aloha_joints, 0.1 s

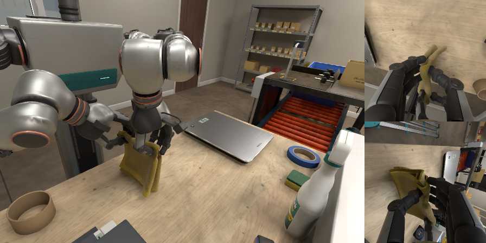R joints 52 41 -47 106 -86 73 139, 500 -70 142, 3 73 -68, -4 68 73, 8, tips 0 -12 146, 23 12 146, 0 14 148, -23 11 147. L joints 97 -10 -95 37 -84 104 -40, 604 -54 150, -11 20 -97, 6 -98 -21, 10, tips 0 13 145, 23 -7 147, 0 -14 148, -23 -9 147. Torso joints 711. Camera 912 -320 445, -56 68 -46, 74 67 8
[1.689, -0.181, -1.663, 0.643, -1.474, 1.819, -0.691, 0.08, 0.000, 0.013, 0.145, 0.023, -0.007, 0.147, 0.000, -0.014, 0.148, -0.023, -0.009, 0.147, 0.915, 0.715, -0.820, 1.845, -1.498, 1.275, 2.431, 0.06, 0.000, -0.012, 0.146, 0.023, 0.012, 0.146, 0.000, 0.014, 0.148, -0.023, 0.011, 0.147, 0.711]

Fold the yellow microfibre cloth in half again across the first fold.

[1.678, -0.060, -1.663, 0.808, -1.476, 1.801, -0.645, 0.00, 0.000, 0.010, 0.144, 0.023, -0.008, 0.146, 0.000, -0.010, 0.146, -0.023, -0.007, 0.146, 0.924, 0.641, -0.865, 1.838, -1.568, 1.247, 2.486, 0.00, 0.000, -0.009, 0.144, 0.023, 0.012, 0.146, 0.000, 0.008, 0.146, -0.023, 0.008, 0.146, 0.711]
